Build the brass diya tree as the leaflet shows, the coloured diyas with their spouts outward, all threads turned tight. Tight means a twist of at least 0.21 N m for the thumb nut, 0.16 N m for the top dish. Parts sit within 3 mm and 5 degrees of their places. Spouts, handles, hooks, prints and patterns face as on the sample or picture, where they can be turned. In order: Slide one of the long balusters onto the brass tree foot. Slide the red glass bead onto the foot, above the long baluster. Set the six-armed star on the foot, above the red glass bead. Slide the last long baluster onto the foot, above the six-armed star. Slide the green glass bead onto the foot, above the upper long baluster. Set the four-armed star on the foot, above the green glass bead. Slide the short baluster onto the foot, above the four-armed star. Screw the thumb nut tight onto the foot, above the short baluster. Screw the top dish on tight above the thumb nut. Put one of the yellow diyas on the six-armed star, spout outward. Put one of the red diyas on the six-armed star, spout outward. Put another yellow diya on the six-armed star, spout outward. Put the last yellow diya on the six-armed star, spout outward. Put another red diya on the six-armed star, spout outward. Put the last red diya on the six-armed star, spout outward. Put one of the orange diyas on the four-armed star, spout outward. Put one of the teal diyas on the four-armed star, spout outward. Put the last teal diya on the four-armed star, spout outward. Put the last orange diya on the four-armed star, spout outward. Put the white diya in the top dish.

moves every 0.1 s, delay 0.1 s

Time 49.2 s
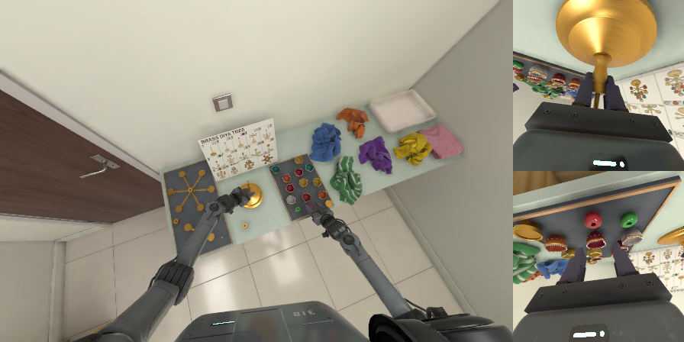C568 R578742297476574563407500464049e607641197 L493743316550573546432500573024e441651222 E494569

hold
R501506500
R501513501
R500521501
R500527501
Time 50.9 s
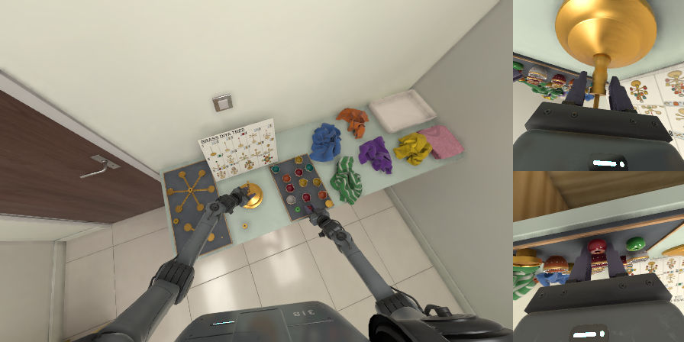C568 R578755297476574563407500464030e601646205 L494744316549574546432500573042e441651222 E494569

R500500500
hold
hold
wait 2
R500493500 L496496496
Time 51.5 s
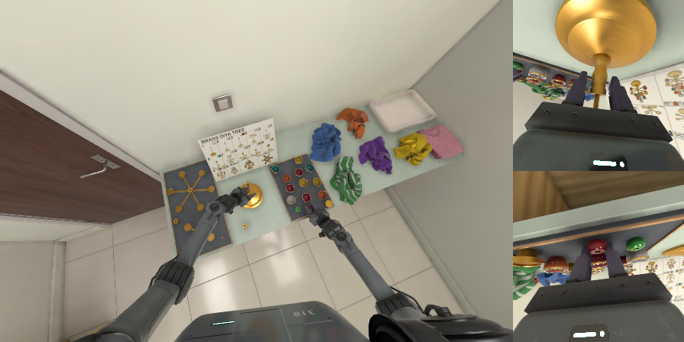C568 R578755297476574563407500464029e601646205 L493744316549574546432500573042e441651222 E494569

R499484500 L490492491
R496473500500499500500 L480487483
R490463503 L472483479500498500504
R477462506500498500500 L464486485500492500500e485502464
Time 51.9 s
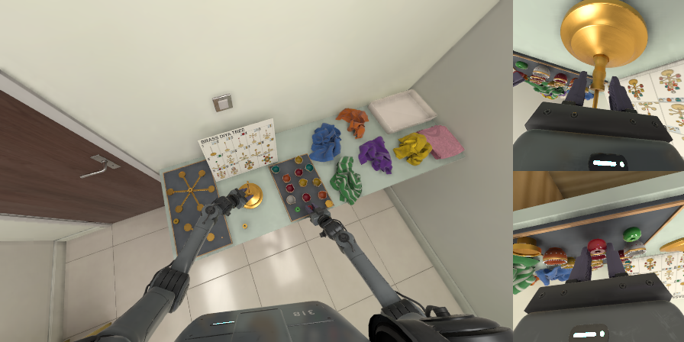C568 R577748297476574562407500464029e604644200 L489740312549574546432500573042e437652215 E494569

R465465508500497500500 L460491495500486499500
R459467510501496500500 L460497504500483500500
R458468511501496501500 L461502508500482500500
R459469511500496501500 L464503509501482500500
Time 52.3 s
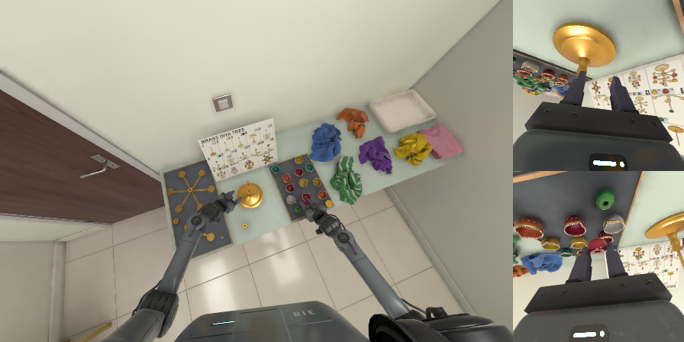C568 R563732300473574561408500460029e605642196 L472736308540574554420500559046e432653202 E494569

R457469510500496500500 L464503509500482500500
R457469510500496500500 L463503509500481500500
R457469511500496500500 L463504509500481501500
R458470510500496500500 L465504508500482501500
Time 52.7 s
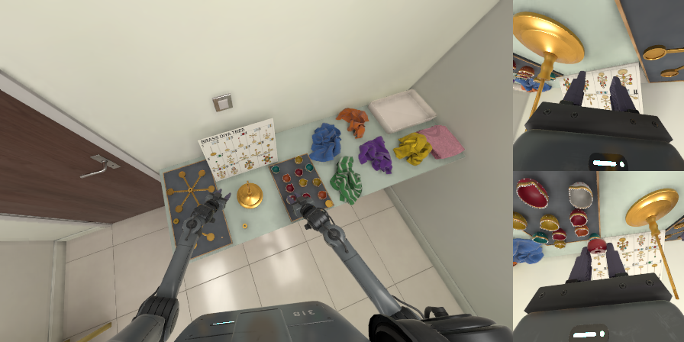C568 R542716305469574559411500454029e599645198 L453738312521574564405500531046e435653199 E494569

R459469510500496500500 L464503508500482500500
R458469510500496500500 L463503508500481500500
R458469510500496500500 L464503508500481500500
R458469511500496501500 L464504507500482500500
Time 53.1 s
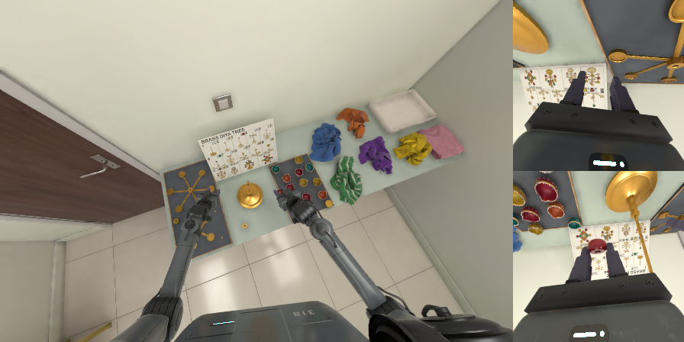C568 R523702309466574557414500449029e592649204 L437739316502574567400500503046e438653200 E494569

R457469511500496501500 L463504507500482500500
R458469510500496500500 L463503507500482501500
R459469510500496500500 L463503507499481501500
R461472509500496500500 L464503507499481500500
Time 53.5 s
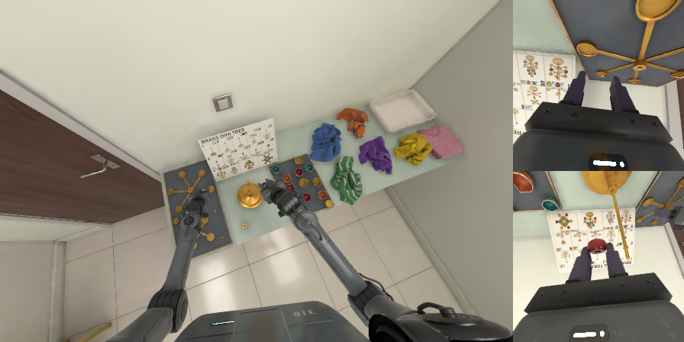C568 R504689313462574555418499443029e581653214 L420741318483574565403500475046e440654206 E494569

R465476508500497500500 L465502507500482500500
R476489505500498500500 L466503505500483500500
R488502502 L471503504500485500500
R496505501 L480502503500489500500
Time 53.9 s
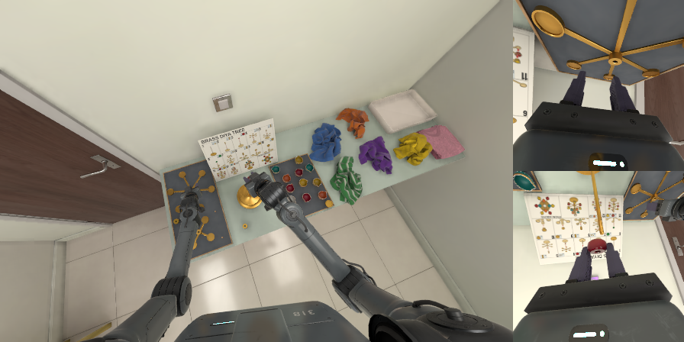C568 R492681316460574554420500440029e575653221 L406742320469574559412500453046e441653213 E494569

R498502501 L487501502500493500500
L493500501
L497500501500499501500
hold
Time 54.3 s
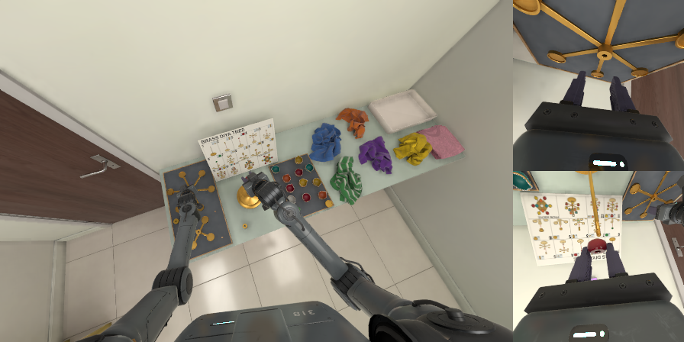C568 R490682316460574554420499440029e574653222 L400742321462574555418500443046e441652219 E494569

hold
hold
R498504498
R497507497
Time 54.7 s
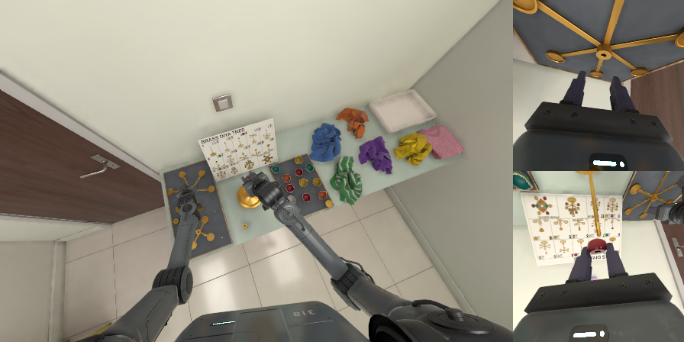C568 R490682316460574553420499440029e574653222 L400742321461574555418500443046e441652219 E494569

R498508498
R499507499
hold
hold
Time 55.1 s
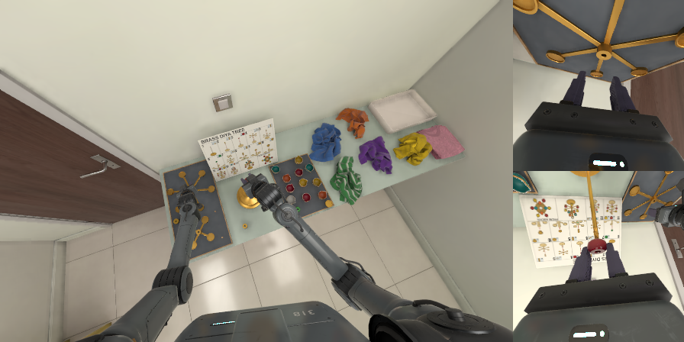C568 R489685315459574554420499440029e575653221 L400742322461574555418500443046e441652219 E494569

hold
R500504500
R500508500
R501510500
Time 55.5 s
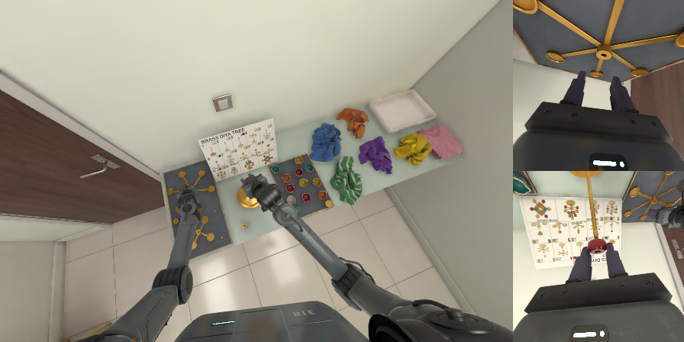C568 R489687315460574553420499440029e575653221 L400743321461574555418500443046e441652219 E494569

R501511499
R501511499
R501509499
hold
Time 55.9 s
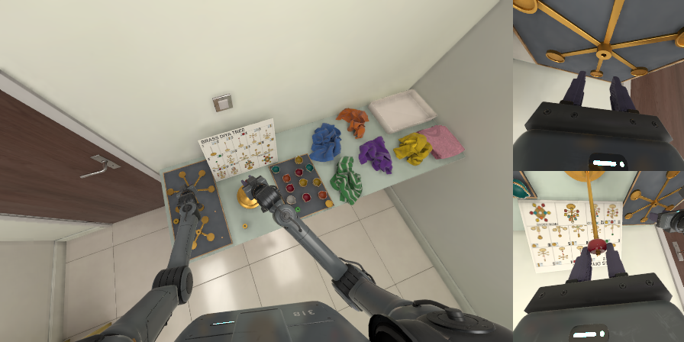C568 R489692315459574554420499440029e575653221 L400742322461574555418500443046e441652219 E494569

hold
hold
R500506500
R500514500
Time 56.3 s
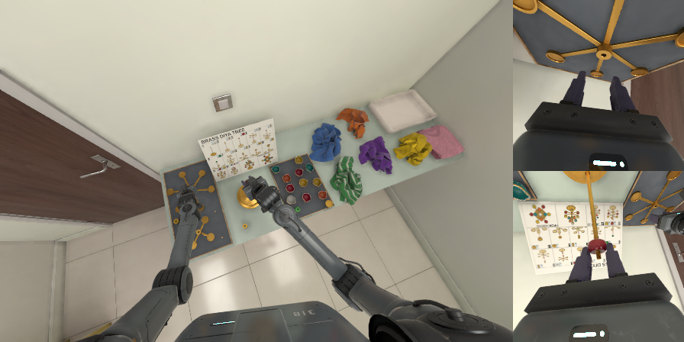C568 R490693315460574554420499440029e575653221 L400742322461574555418500443046e441652219 E494569

R500524500
R500534500
R500541500
R500544500
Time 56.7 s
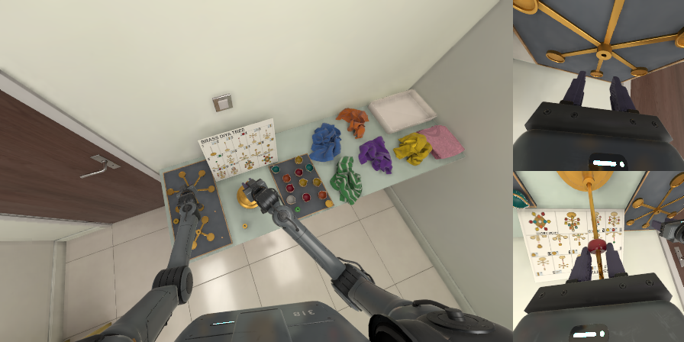C568 R489703315460574553420499440029e575653221 L400742321461574555418500443046e441652219 E494569

R500545499
R500544499
R500538500
R501531500
